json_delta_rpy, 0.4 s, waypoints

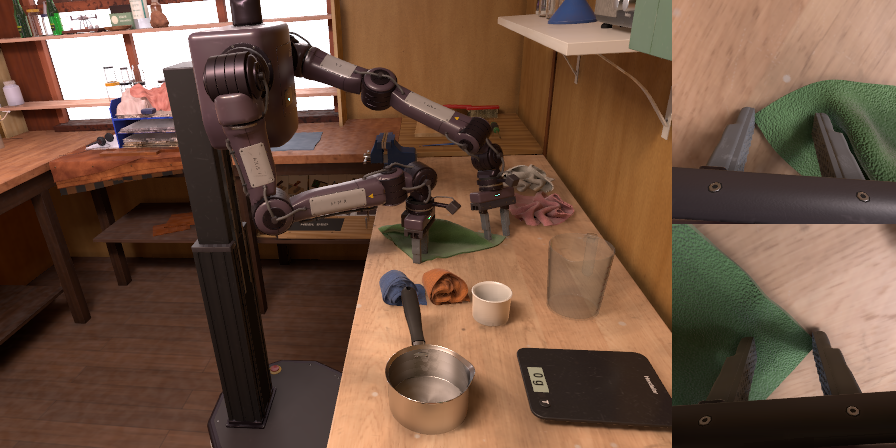R 451 -88 895, 1 0 -100, -34 -94 0, 45. L 660 21 897, 13 -28 -95, -91 -43 0, 46. Base. Camera 408 -1233 1514, -13 90 -42, 99 11 -7

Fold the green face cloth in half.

{"right": {"position": {"x": 0.6, "y": 0.3, "z": -4.2}, "rotation": {"roll": -0.1, "pitch": 0.4, "yaw": 0.0}, "grip": 0.34}, "left": {"position": {"x": -1.6, "y": -1.4, "z": -4.6}, "grip": 0.32}, "base": {"forward": 0.0, "left": 0.2, "turn_left": 0.0}}
